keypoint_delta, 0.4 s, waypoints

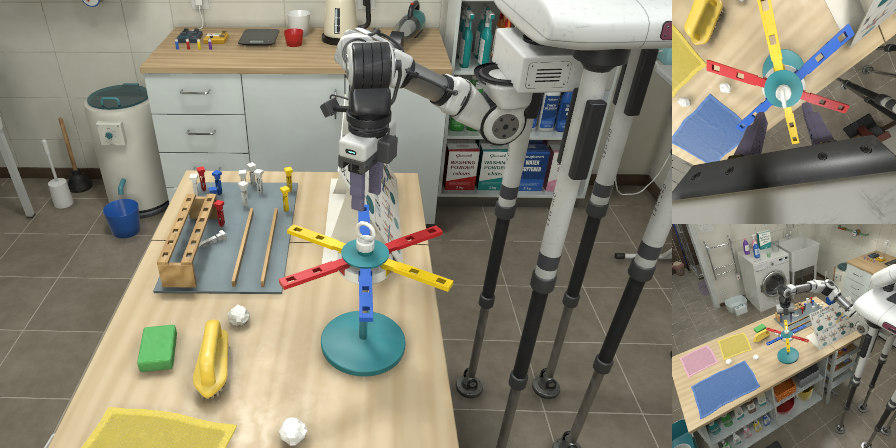R 47 526 851, 0 100 0, 51 0 86, 50. Base. Camera 1741, 0 57 82, 100 1 0

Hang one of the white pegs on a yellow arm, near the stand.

R500500500 B497465452
